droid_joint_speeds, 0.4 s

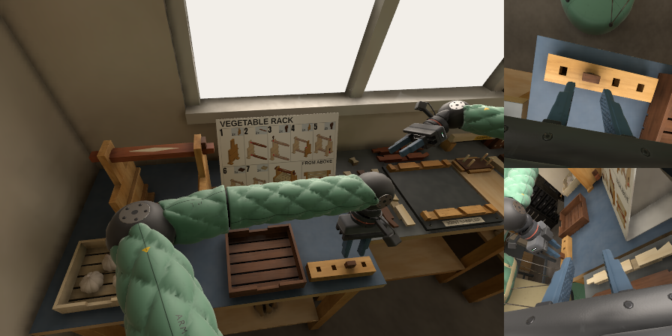R joints 98 60 -109 92 -19 68 119, 778 -302 211, -18 88 -43, 86 -6 -50, 40. L joints 81 25 -92 117 95 -90 -94, 545 -57 85, -26 3 -96, 10 99 1, 36. Torso joints 641. Camera 326 294 711, 67 -17 -72, -22 -98 2

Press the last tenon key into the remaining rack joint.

[0.00, 0.00, 0.00, 0.00, 0.00, 0.00, 0.00, 0.64, 0.00, 0.01, 0.00, 0.00, 0.00, 0.00, 0.00, 0.68, 0.000]
